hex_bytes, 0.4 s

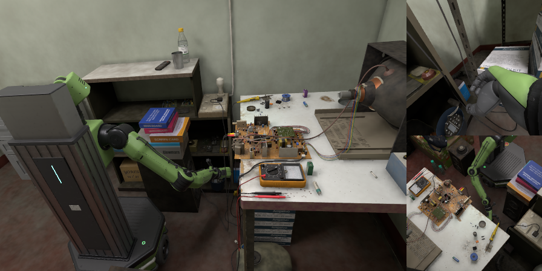R 19 1067 1229, -14 69 71, 99 7 12, 32, tips 15 23 124, 24 70 125, 6 71 125, -10 40 66. Camera 1380, -6 53 84, 99 10 0

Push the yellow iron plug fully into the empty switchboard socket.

6A981C942800800800AA5800800800800800800800800800800800800
